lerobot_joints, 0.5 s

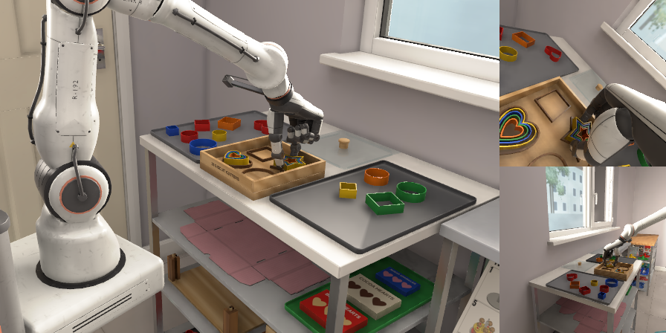R joints 21 0 119 23 32 -56, 588 -122 899, 2 -2 -100, 100 6 2, 25, tips 21 34 176, 21 97 178, 9 63 95, -14 59 85, -31 57 77. Torso joints 384. Base. Camera -435 -804 1391, 72 57 -39, 63 -78 3
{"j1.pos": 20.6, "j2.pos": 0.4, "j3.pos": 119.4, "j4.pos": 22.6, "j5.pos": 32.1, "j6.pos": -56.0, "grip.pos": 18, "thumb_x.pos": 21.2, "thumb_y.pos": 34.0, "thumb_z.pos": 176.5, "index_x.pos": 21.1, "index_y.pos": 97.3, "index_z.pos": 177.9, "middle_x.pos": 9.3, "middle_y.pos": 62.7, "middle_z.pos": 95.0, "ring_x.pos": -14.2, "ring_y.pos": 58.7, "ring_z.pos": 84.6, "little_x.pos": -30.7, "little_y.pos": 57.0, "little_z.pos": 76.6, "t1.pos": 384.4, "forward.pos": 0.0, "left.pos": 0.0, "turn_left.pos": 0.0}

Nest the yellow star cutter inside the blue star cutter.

{"j1.pos": 20.6, "j2.pos": 0.3, "j3.pos": 119.6, "j4.pos": 22.8, "j5.pos": 32.0, "j6.pos": -56.2, "grip.pos": 21, "thumb_x.pos": 21.1, "thumb_y.pos": 30.9, "thumb_z.pos": 176.7, "index_x.pos": 21.0, "index_y.pos": 100.5, "index_z.pos": 178.2, "middle_x.pos": 8.5, "middle_y.pos": 62.3, "middle_z.pos": 95.8, "ring_x.pos": -14.4, "ring_y.pos": 59.6, "ring_z.pos": 84.9, "little_x.pos": -29.8, "little_y.pos": 57.0, "little_z.pos": 76.9, "t1.pos": 384.4, "forward.pos": -0.1, "left.pos": 0.1, "turn_left.pos": 0.0}
